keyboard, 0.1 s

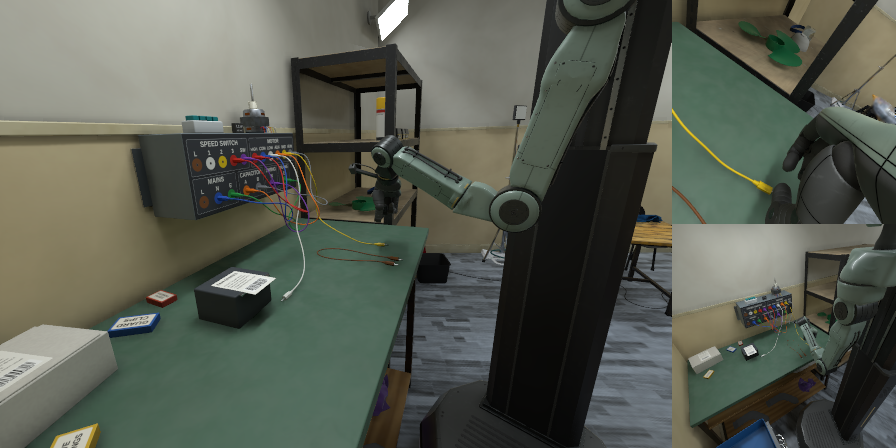R 138 278 967, -10 99 -2, 32 5 95, 8, tips 22 37 129, 24 76 131, 8 52 89, -13 48 79. Base. Camera 1173, -1 28 96, 100 3 0

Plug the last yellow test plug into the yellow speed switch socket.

> a3 f1 w2 k2 q6
